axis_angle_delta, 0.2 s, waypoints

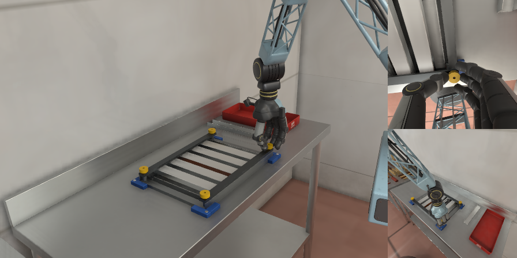R 535 -188 65, -1 -4 -100, -34 -94 4, 23, tips 0 -20 175, 30 15 176, 0 26 179, -30 15 176. Camera 168 1003 665, 45 -80 -40, -88 -47 -5

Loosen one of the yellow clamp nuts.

position: -0.2 0.0 0.0; rotation: 0.01 0.00 1.00 27.0; gripper: 0.8; thumb: 0.0 0.9 -0.3; index: 0.0 -0.1 0.0; middle: 0.0 -1.5 -0.4; ring: 0.0 -0.2 -0.1
